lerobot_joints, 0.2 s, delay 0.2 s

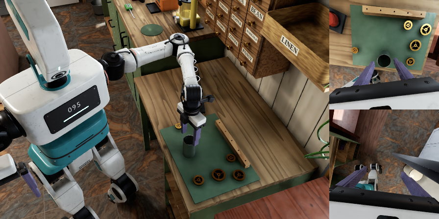R joints -2 123 34 117 -45 99 -125, 300 -310 397, -1 0 -100, -22 -97 0, 128. L joints 75 79 -79 120 -94 89 -60, 364 360 132, 0 0 -100, 98 -20 0, 71. Torso joints 313. Base. Camera 852 -265 1128, -49 48 -72, 71 70 -2
{"right_j1.pos": -1.6, "right_j2.pos": 123.1, "right_j3.pos": 34.3, "right_j4.pos": 117.1, "right_j5.pos": -45.4, "right_j6.pos": 99.0, "right_j7.pos": -125.4, "right_grip.pos": 100, "left_j1.pos": 75.3, "left_j2.pos": 79.0, "left_j3.pos": -79.1, "left_j4.pos": 120.5, "left_j5.pos": -94.2, "left_j6.pos": 88.7, "left_j7.pos": -60.2, "left_grip.pos": 55, "t1.pos": 313.2, "forward.pos": 0.0, "left.pos": 0.0, "turn_left.pos": 0.0}

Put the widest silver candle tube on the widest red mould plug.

{"right_j1.pos": -1.6, "right_j2.pos": 123.1, "right_j3.pos": 34.3, "right_j4.pos": 117.1, "right_j5.pos": -45.4, "right_j6.pos": 99.0, "right_j7.pos": -125.4, "right_grip.pos": 100, "left_j1.pos": 70.8, "left_j2.pos": 78.4, "left_j3.pos": -81.5, "left_j4.pos": 119.3, "left_j5.pos": -98.4, "left_j6.pos": 83.2, "left_j7.pos": -60.4, "left_grip.pos": 55, "t1.pos": 313.1, "forward.pos": -0.2, "left.pos": 0.0, "turn_left.pos": 0.0}
